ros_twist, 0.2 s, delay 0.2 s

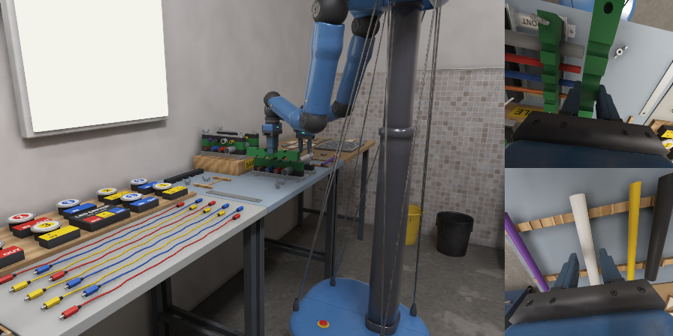R 443 -462 61, 0 0 -100, 100 1 0, 40. L 402 1 145, 0 0 -100, 0 100 0, 30. Base. Camera -359 1423 456, 51 -83 -23, -86 -52 -1

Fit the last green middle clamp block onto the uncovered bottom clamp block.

right_twist: {linear: {x: 0.000, y: 0.000, z: 0.000}, angular: {x: 0.00, y: 0.00, z: 0.00}}
right_gripper: {position: 0.040}
left_twist: {linear: {x: 0.020, y: -0.240, z: 0.032}, angular: {x: 0.00, y: 0.00, z: 0.00}}
left_gripper: {position: 0.000}
cmd_vel: {linear: {x: 0.000, y: 0.000}, angular: {z: 0.00}}
